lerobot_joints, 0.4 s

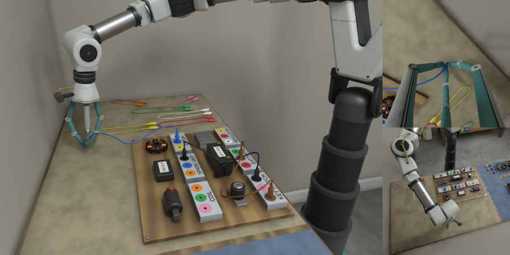R joints 79 53 -99 56 -92 65 -77, 645 -468 29, 12 -9 -99, -14 -99 7, 11, tips 0 -12 200, 9 6 200, -11 5 200. Torso joints 467. Base. Camera 785 384 474, -48 -76 -44, -85 53 0
{"j1.pos": 79.0, "j2.pos": 52.6, "j3.pos": -99.0, "j4.pos": 55.7, "j5.pos": -91.7, "j6.pos": 64.9, "j7.pos": -76.7, "grip.pos": 6, "thumb_x.pos": 0.0, "thumb_y.pos": -12.4, "thumb_z.pos": 200.0, "index_x.pos": 8.9, "index_y.pos": 5.5, "index_z.pos": 199.7, "middle_x.pos": -11.1, "middle_y.pos": 5.2, "middle_z.pos": 200.0, "t1.pos": 466.7, "forward.pos": 0.0, "left.pos": 0.0, "turn_left.pos": 0.0}

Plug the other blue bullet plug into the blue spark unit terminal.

{"j1.pos": 79.0, "j2.pos": 52.6, "j3.pos": -99.0, "j4.pos": 55.7, "j5.pos": -91.7, "j6.pos": 64.9, "j7.pos": -76.7, "grip.pos": 0, "thumb_x.pos": 0.0, "thumb_y.pos": -6.4, "thumb_z.pos": 198.9, "index_x.pos": 10.3, "index_y.pos": 5.3, "index_z.pos": 199.7, "middle_x.pos": -5.5, "middle_y.pos": 4.4, "middle_z.pos": 198.6, "t1.pos": 466.7, "forward.pos": 0.0, "left.pos": 0.0, "turn_left.pos": 0.0}
